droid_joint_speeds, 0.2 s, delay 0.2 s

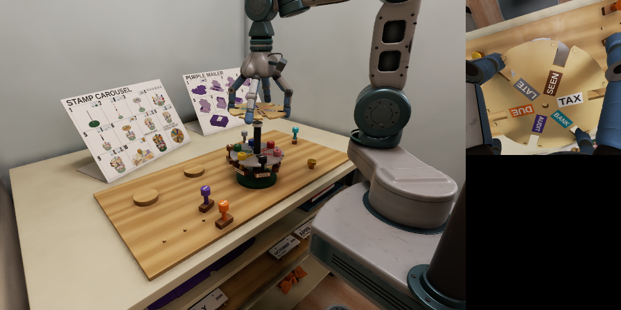R joints 36 -64 -4 109 0 75 -6, 462 44 241, 0 0 -100, 83 56 1, 144, tips 0 -77 157, 109 0 149, 0 86 156, -110 0 149. Torso joints 585. Base. Camera -85 543 452, 73 -53 -43, -60 -80 -2

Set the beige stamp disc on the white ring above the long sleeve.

[-0.01, 0.01, 0.01, -0.01, 0.01, 0.00, 0.00, 0.19, 0.000, 0.000, 0.000, 0.000, 0.000, 0.000, 0.000, 0.000, 0.000, 0.000, 0.000, 0.000, 0.000, 0.000, 0.000, 0.00]
